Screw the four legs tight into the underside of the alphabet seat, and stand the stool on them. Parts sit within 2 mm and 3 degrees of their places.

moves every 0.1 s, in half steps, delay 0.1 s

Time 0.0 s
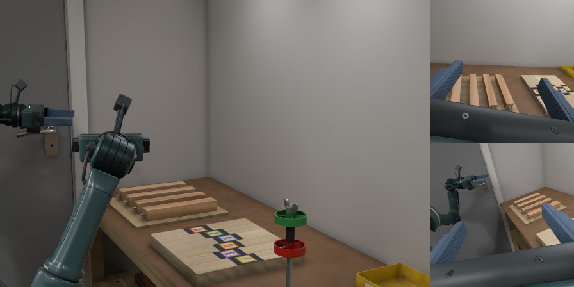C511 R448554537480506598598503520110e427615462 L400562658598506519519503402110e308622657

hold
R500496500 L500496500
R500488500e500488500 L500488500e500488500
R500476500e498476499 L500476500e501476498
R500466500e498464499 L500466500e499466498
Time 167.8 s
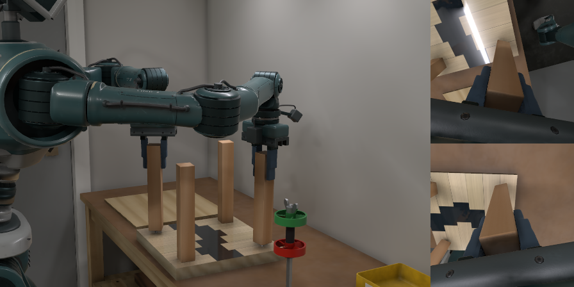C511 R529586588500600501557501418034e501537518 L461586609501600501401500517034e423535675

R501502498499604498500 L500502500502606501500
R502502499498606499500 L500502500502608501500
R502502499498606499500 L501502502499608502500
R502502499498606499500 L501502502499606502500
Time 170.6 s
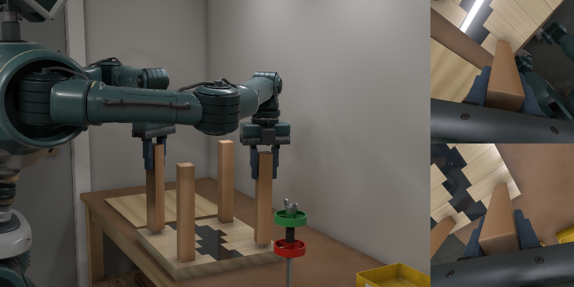C511 R529586588500600501600500502034e501536517 L461586610500600501430501428034e423535675

R502500501500616500500 L500500500500614500500
R502500501500616500494 L500500500500614500494
R500500500498614499500 L500500500500616500500
R500500500498614499500 L500500500499616502500
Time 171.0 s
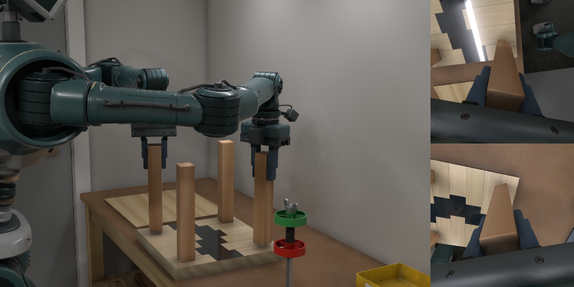C511 R529586588500600501569501428034e501537518 L461586610501600501400500503034e423535675

R501500498498614499500 L500500500499614502500
R502500499498616499500 L500500500499614502500
R502500499498616499500 L500500500499616502500
R501500498498614499500 L500500500499616502500
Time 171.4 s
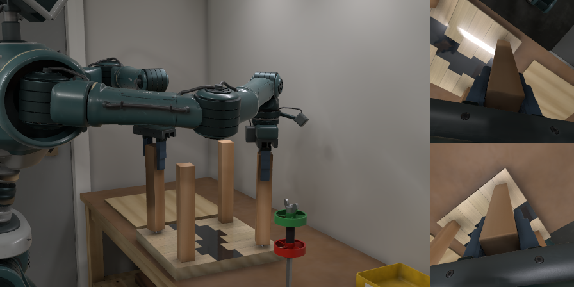C511 R529586588500600501493501400034e501538518 L461586610501600501435500576034e423535675

R501500498498614499500 L498500499499614502500e499490502
R501500498498616499500e500500500 L498500499502614501500
R501500498498608499500 L498500499502606501500
R501500498498568499500 L499500502501568502500
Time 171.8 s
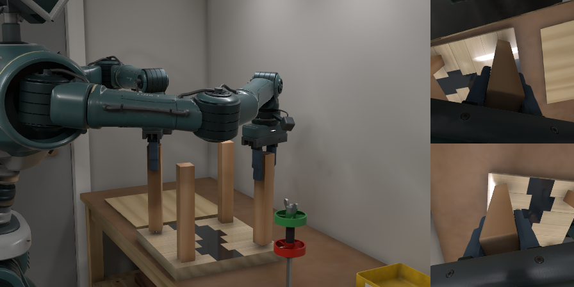C511 R529586588500600501421501438034e501539518 L461586609501600500513499599034e423533675

R501500498498526499500 L499500502501528502500
hold
hold
R501500498498454499524 L500500500502454501524
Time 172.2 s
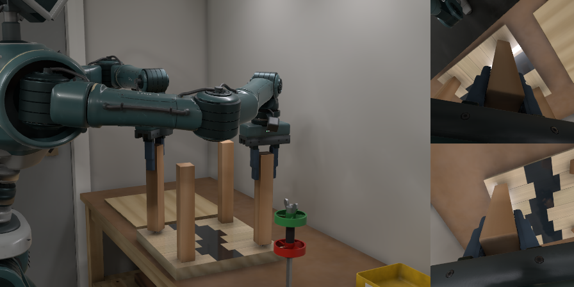C511 R529586588500600501406501465034e501539518 L461586610501600500543500590034e423533675

R501500498498408499500 L500500500502408501500
R501500498500388500500 L500500500500388500500
R500500500500388500500 L500500500500388500500
R500500500500388500500 L499500502500388500500
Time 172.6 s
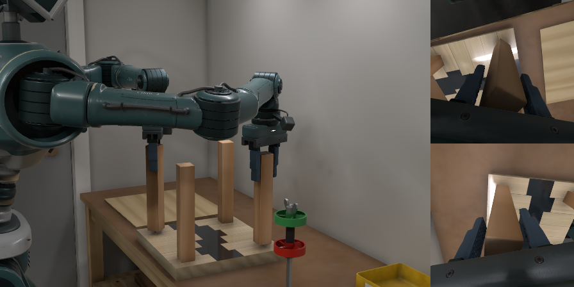C511 R529586588500600501436501423055e501538518 L461586610501600501492499600055e423534675

R499500502500386500500 L500500500500388500500
R500500500500386500500 L500500500500386500500
R500500500500388500500 L500500500500388500500
R500500500500388500500 L500500500500388500500
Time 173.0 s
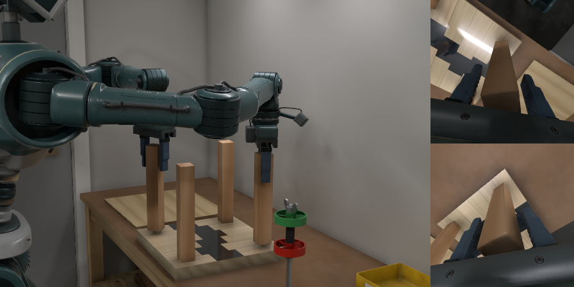C511 R529586588500600501502501400058e501537518 L461586610500600501429500570058e423534675

R500500500502388501500 L500500500500388500500
R500500500502388501500 L500500500500388500500
R500500500500388500500 L500500500500388500500
R500500500500388500500 L500500500500386500500e500496500
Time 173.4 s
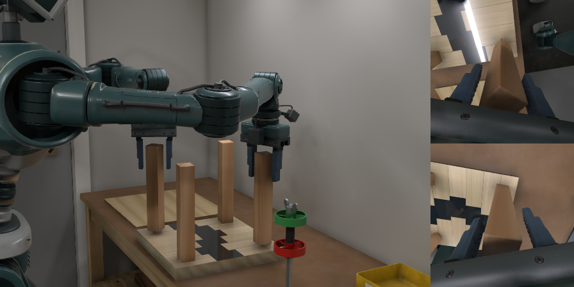C511 R529586588500600501581501441058e501537517 L461586610500600501401500486058e423535675

R500500500500386500500 L500500500500386500500
R500500500502386501500 L500500500500388500500
R500500500502388501500 L500500500500388500500
R500500500500388500500 L500500500502388501500
